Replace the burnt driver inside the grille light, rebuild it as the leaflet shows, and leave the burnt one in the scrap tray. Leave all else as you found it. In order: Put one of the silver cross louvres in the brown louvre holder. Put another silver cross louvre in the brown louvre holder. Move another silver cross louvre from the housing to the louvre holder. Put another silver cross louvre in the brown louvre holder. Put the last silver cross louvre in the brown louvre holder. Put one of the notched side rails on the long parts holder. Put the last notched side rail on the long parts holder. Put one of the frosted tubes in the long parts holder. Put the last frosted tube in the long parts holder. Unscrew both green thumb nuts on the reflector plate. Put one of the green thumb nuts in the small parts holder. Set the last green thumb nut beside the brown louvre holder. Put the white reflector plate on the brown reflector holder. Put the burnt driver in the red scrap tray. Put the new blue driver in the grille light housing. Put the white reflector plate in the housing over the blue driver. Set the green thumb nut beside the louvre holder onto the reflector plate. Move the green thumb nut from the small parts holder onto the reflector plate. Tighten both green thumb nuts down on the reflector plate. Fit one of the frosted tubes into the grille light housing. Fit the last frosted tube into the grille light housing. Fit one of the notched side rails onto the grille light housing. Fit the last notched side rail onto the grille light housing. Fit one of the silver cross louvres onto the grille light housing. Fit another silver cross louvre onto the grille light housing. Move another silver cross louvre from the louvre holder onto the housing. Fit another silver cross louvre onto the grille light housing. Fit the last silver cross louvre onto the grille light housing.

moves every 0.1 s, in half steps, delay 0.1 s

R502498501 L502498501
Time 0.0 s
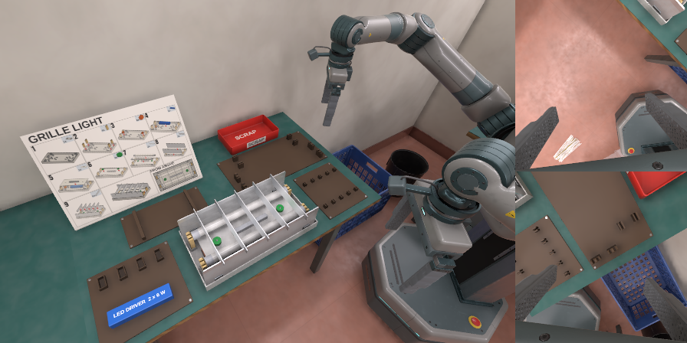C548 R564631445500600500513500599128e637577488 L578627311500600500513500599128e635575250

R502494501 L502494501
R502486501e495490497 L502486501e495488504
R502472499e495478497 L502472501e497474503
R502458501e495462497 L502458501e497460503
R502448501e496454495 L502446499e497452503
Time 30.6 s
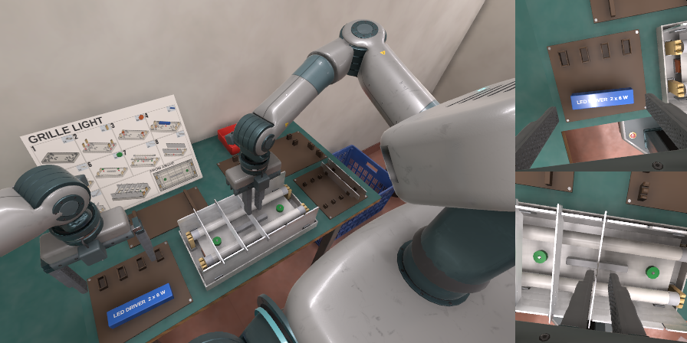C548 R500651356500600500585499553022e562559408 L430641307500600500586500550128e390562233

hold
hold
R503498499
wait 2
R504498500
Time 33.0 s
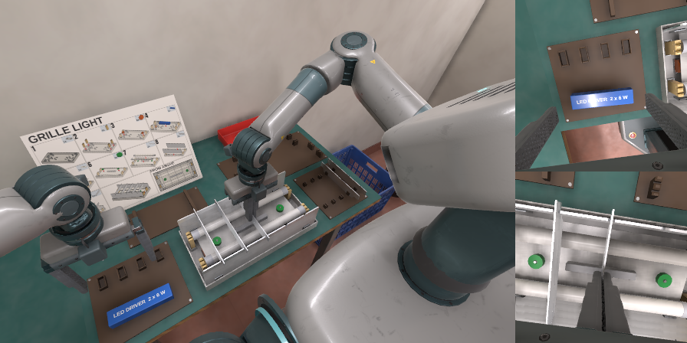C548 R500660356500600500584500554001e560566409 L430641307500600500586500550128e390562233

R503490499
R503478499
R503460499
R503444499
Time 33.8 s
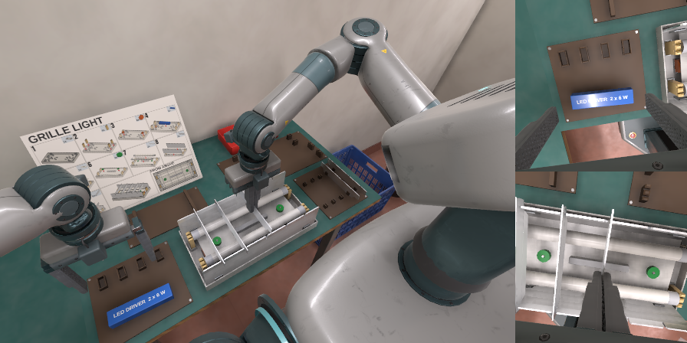C548 R503648358500600500584500554001e565557409 L430641307500600500586500550128e390562233

R570484543
R589490554
R599496560
R603500562e630508516
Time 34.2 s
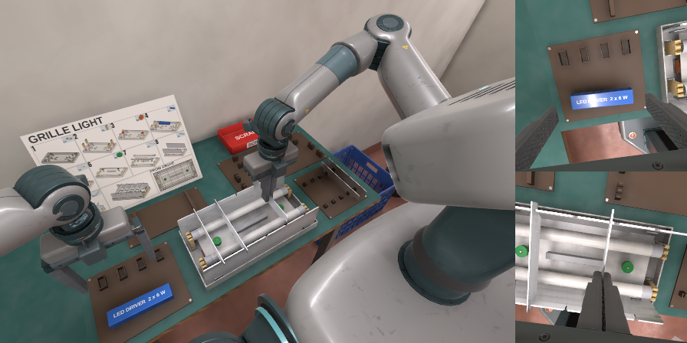C548 R516646366500600500584500554001e583558413 L430641307500600500586500550128e390562233

R604504561e629510509
R603506562e635512503
R603512562e638520498
R604520563
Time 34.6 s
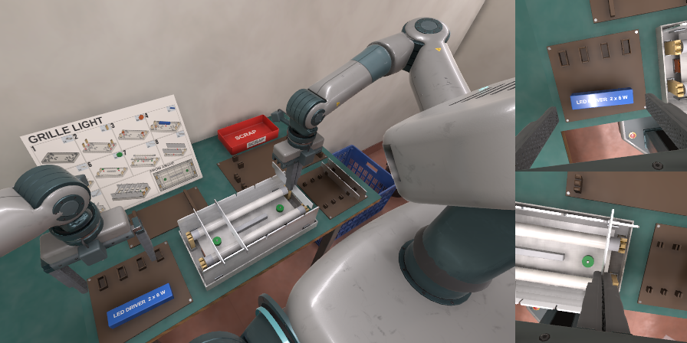C548 R534648377499600500584501554001e608560414 L430641307500600500586500550128e390562233

R604530563
R605544562
R603554562e626548472
R603562562
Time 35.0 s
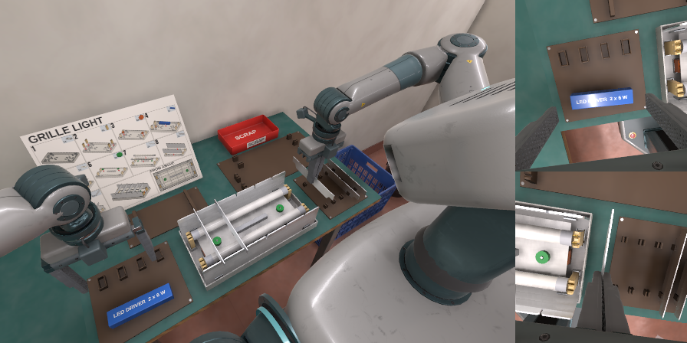C548 R552655388500600499584501554001e632568411 L430641307500600500586500550128e390562233

R597564559503502499500
R588564552
R571556541
R550544529
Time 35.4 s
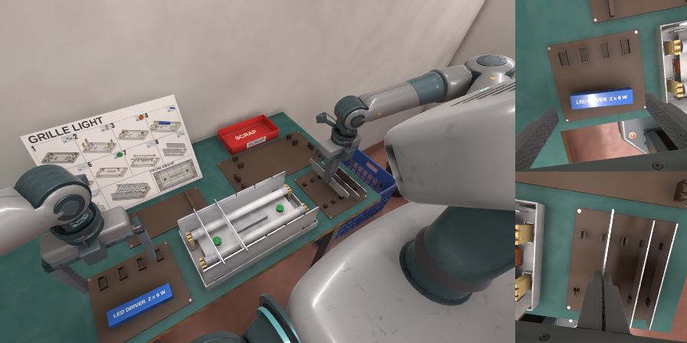C548 R568666398500600500585501553001e650576404 L430641307500600500586500550128e390562233

R529528517
R514512508
hold
hold
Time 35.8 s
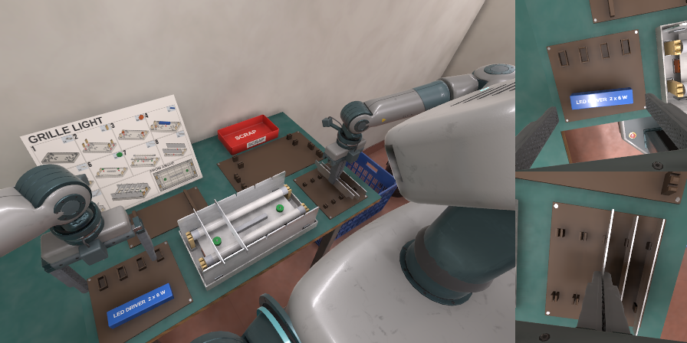C548 R571670400500600500585500553001e653579402 L430641307500600500586500550128e390562233

hold
hold
hold
R499498497
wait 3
R498506499
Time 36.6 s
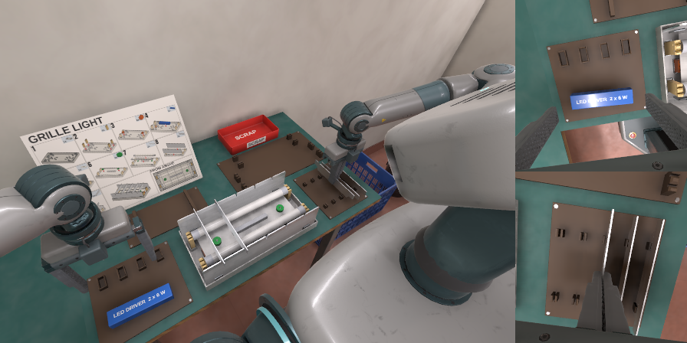C548 R571670400500600500585500553001e653579402 L430641307500600500586500550128e390562233

R498512499
R498518499e491500507
R501520498
R501522498
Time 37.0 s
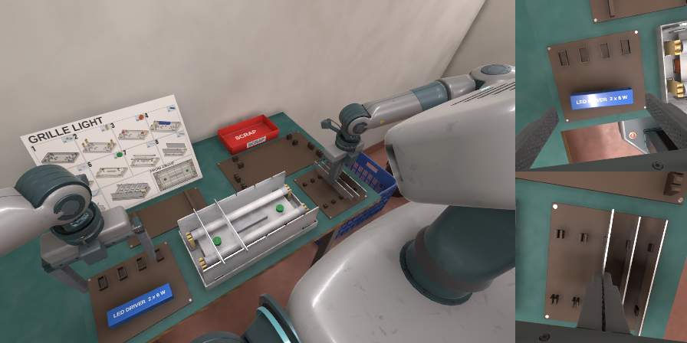C548 R571673400500600500585500553001e652579403 L430641307500600500586500550128e390562233

R501522498
R501518498
R501512498500500500521
hold
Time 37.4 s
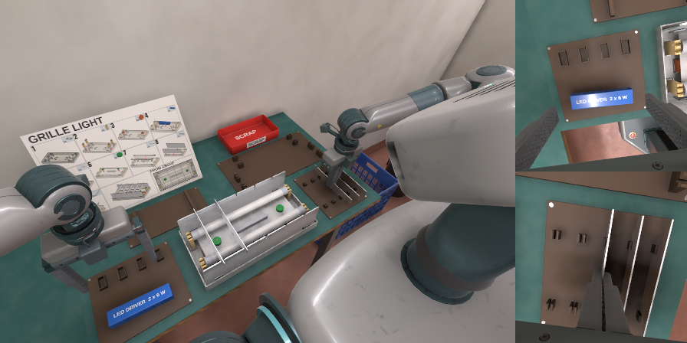C548 R571676400500600500585500553021e651580403 L430641307500600500586500550128e390562233

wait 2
R501496498
R501486498
R501472498
R501458498
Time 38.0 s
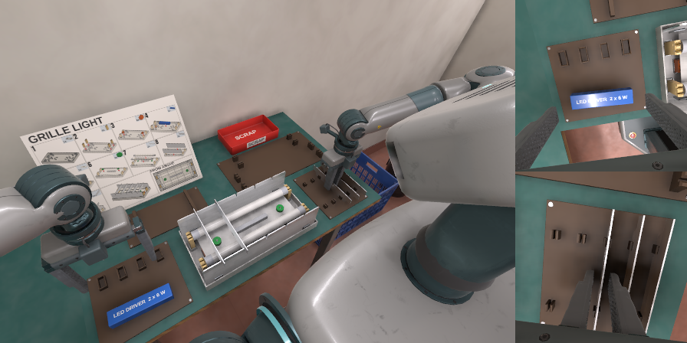C548 R571675400500600500585500553022e651580403 L430641307500600500586500550128e390562233

R499448497
R491448495
R480454486
R460462474e455474522
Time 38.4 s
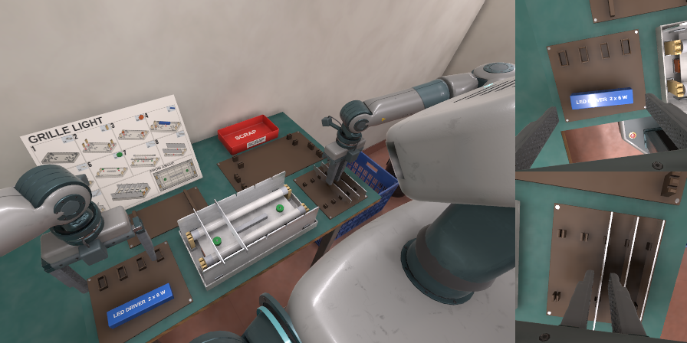C548 R570667400500600500585500553022e651577403 L430641307500600500586500550128e390562233

R440468460e431472534
R418472445e398470544
R403474436e381472549
R395478429e366472547
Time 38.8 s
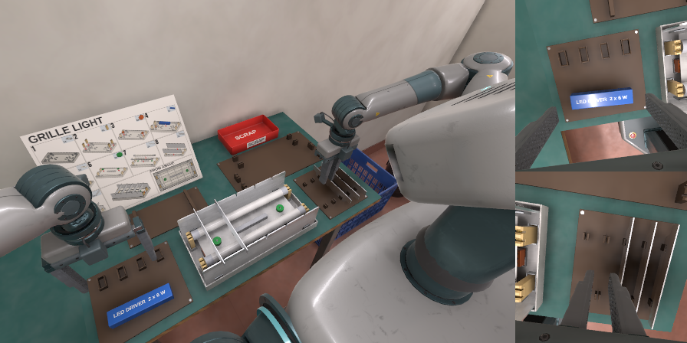C548 R559661393500600501585499553022e636571410 L430641307500600500586500550128e390562233

R394480428e357474539
R394480431
R394480431
R394480431
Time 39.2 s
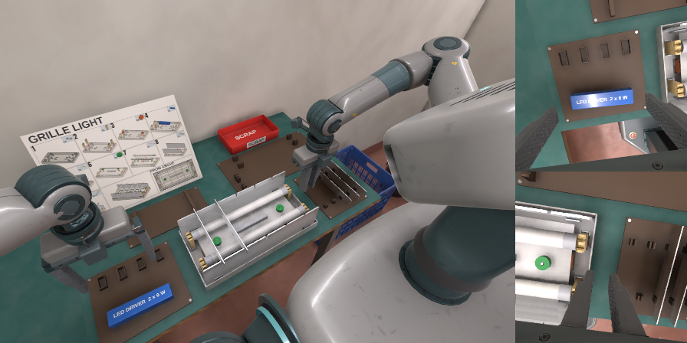C548 R540658381501600501585499553022e610567416 L430641307500600500586500550128e390562233

R393480430e355484503
R395482429e358482493
R395482429e361480484
R394482431e365486477
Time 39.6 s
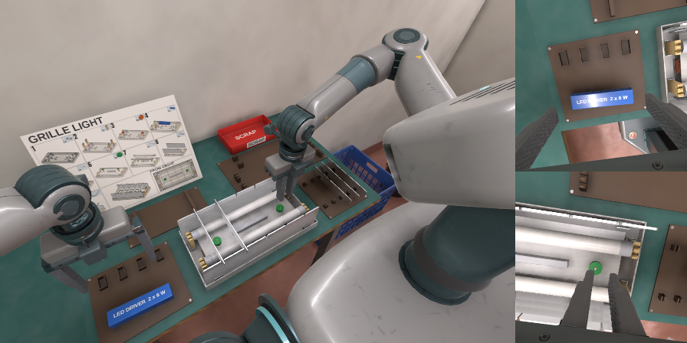C548 R521655369501600501585499553022e583564415 L430641307500600500586500550128e390562233

R394482431e369488470
R394486431e374496466
R397488430e380498460
R406492438e393500458
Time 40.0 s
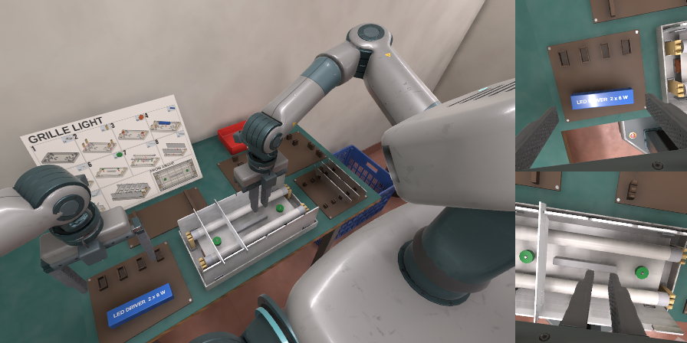C548 R501652357501600501585499553022e560562409 L430641307500600500586500550128e390562233

R418494445
R442498461
R462498473
R482498487
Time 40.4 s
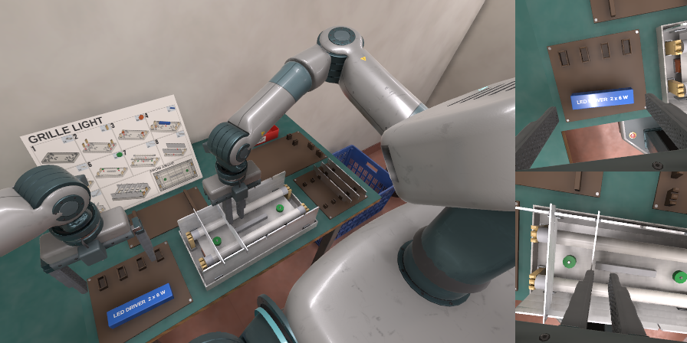C548 R487652348501600501585499553022e547562403 L430641307500600500586500550128e390562233

R494498494
R499498497499500502500
hold
hold
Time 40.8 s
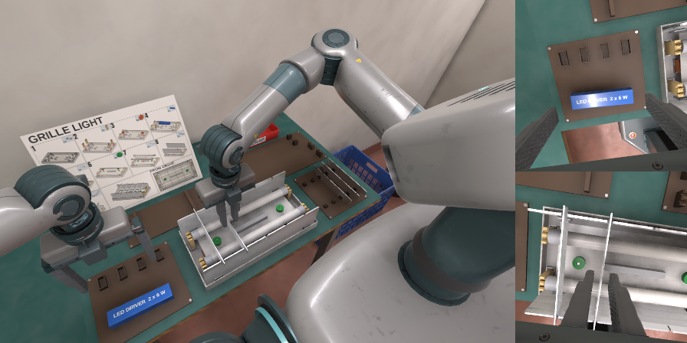C548 R486651347500600500585500553022e546562402 L430641307500600500586500550128e390562233

hold
hold
R504500500
hold
R504500500
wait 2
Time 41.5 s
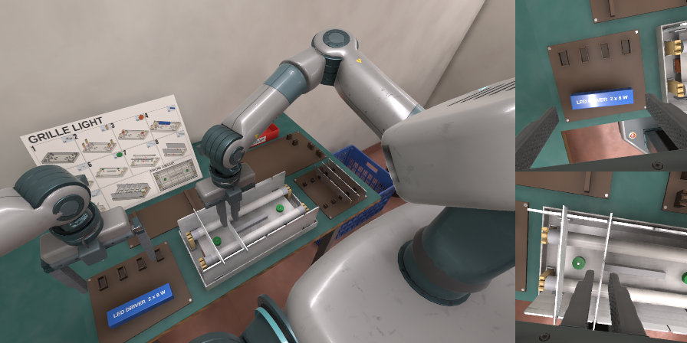C548 R486652347500600500585500553022e546562402 L430641307500600500586500550128e390562233

R504506500
R504514500500498500500
R504524500
R503528499
R503530499
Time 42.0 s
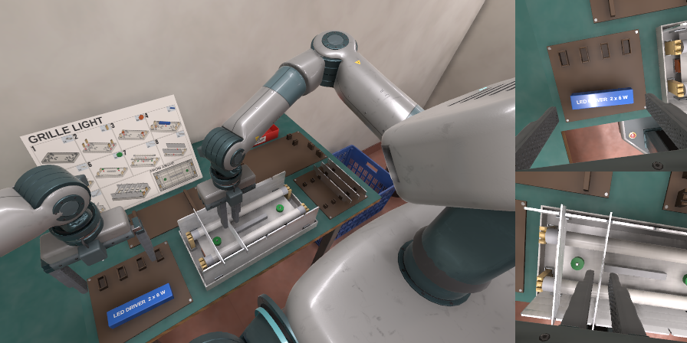C548 R486655347500600500584500554022e546565403 L430641307500600500586500550128e390562233

R503528499
R503522499
R503514499
hold
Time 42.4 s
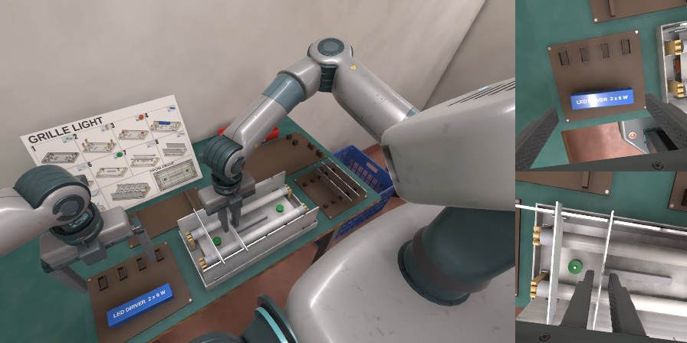C548 R486660347500600500584500554022e545568403 L430641307500600500586500550128e390562233

hold
hold
R503498499500500500478
hold
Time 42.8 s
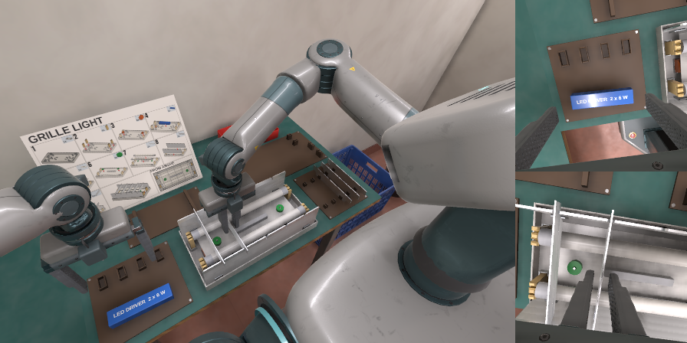C548 R486660347500600500584500554019e545568403 L430641307500600500586500550128e390562233

hold
hold
R503490499
R503476499
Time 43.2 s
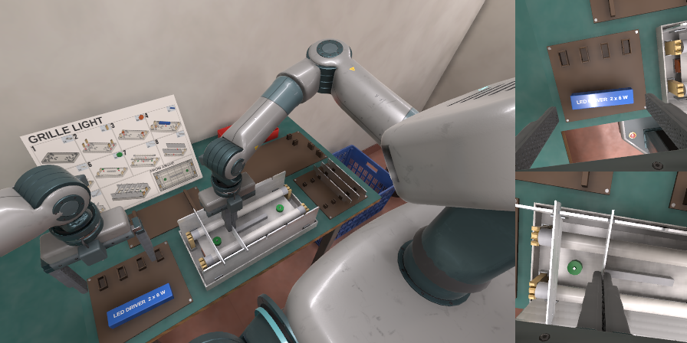C548 R486660347500600500584500554001e545568403 L430641307500600500586500550128e390562233

R503460499
R503444499 L503498499
R506442501e513460498
R513450505
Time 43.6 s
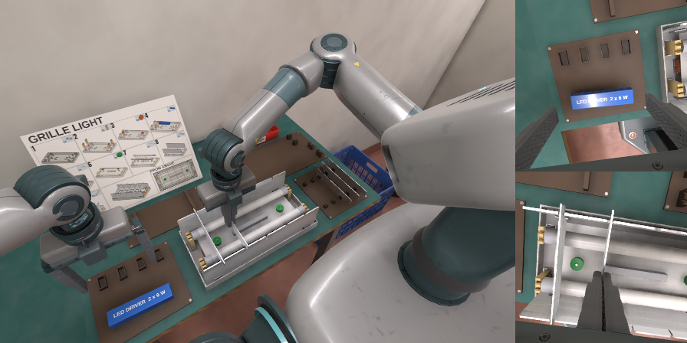C548 R486652347500600500584500554001e547563403 L430641307500600500586500550128e390562233

R526462515
R545472526
R564480537
R578486546
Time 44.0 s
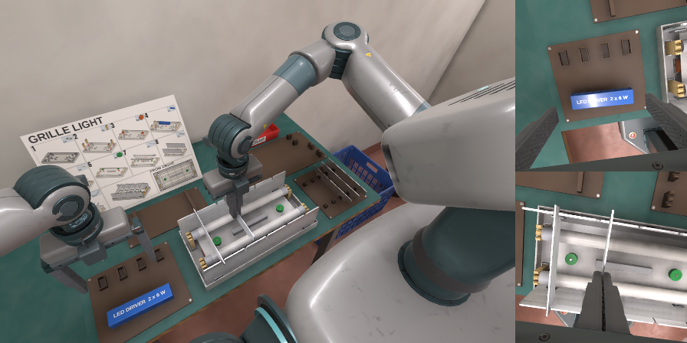C548 R494646352500600500584500554001e555559406 L430641307500600500586500550128e390562233

R585490552
R589492554e604496533
R590494555e608496529
R591496554e611498524
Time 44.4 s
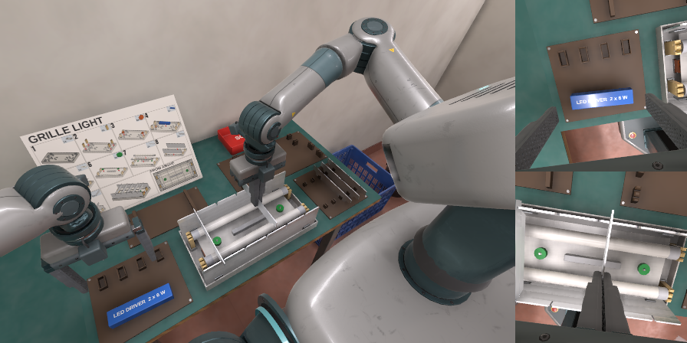C548 R508645361500600500584500554001e573558412 L430641307500600500586500550128e390562233

R590498553e612508522
R590500553e615508517
R590500555
R590502555
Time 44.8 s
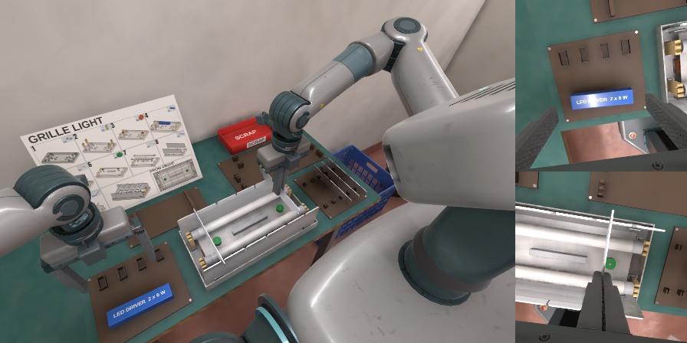C548 R523645370500600500584500554001e594559415 L430641307500600500586500550128e390562233

R590504555
R591510554e621518495
R590518555
R589526554
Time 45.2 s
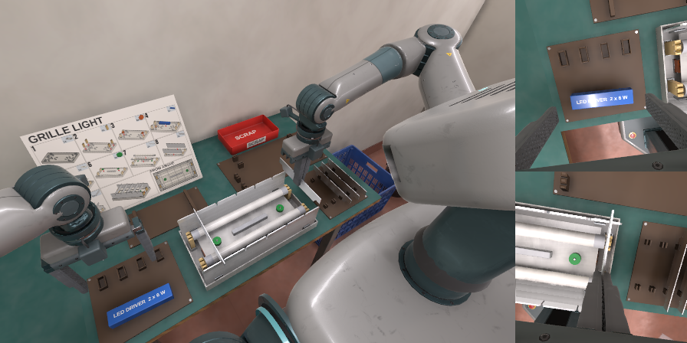C548 R539647380500600500584500554001e615563414 L430641307500600500586500550128e390562233

R589542554
R591562554
R586576551e596554475
R577584547e584552475
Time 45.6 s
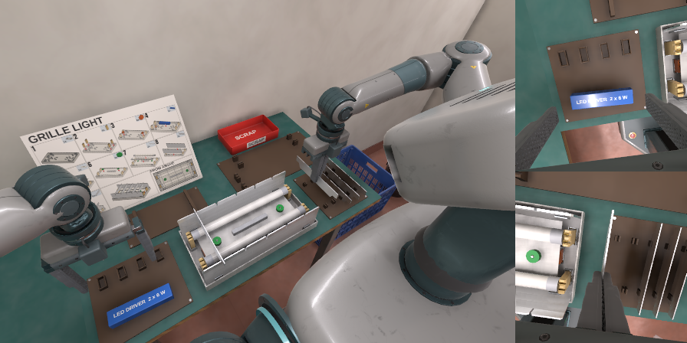C548 R555657390500600499584500554001e635572410 L430641307500600500586500550128e390562233

R559578537e561546480
R543564525e543536486
R526542515
R513522505
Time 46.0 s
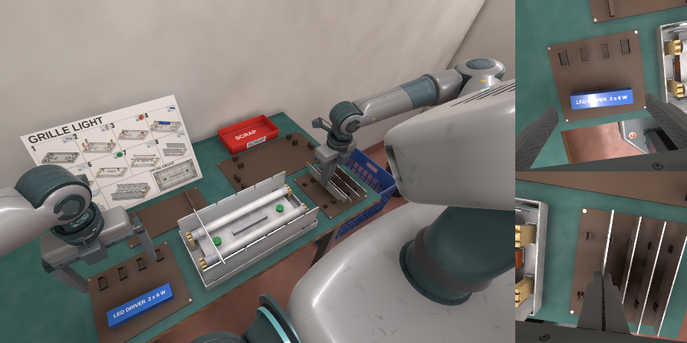C548 R563669395500600499584500554001e644579407 L430641307500600500586500550128e390562233

hold
R501500498502502501500
hold
hold
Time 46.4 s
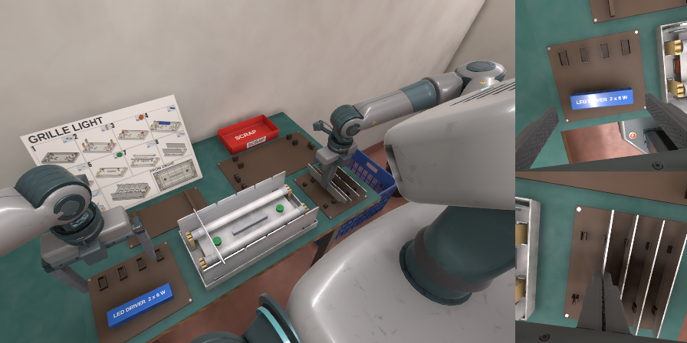C548 R564670395500600500585500553001e645579406 L430641307500600500586500550128e390562233

hold
hold
hold
R499498497
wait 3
